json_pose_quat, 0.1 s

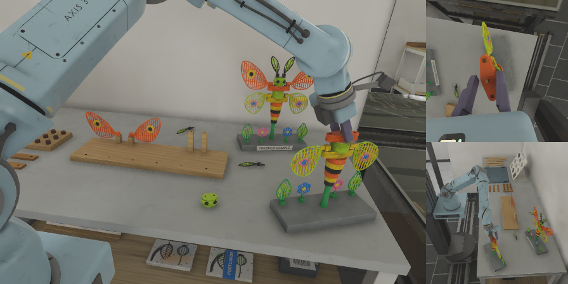R 440 -519 226, 19 -45 -87, -92 -38 0, 33. Base. Camera -126 -317 464, 88 13 -45, 16 -99 4
{"arm": {"position": [0.440, -0.519, 0.226], "rotation": [0.140, 0.804, -0.538, 0.213], "gripper": 0.033}, "base": [0.000, 0.000, 0.000]}

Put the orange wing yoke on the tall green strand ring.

{"arm": {"position": [0.439, -0.518, 0.228], "rotation": [0.138, 0.804, -0.537, 0.213]}}
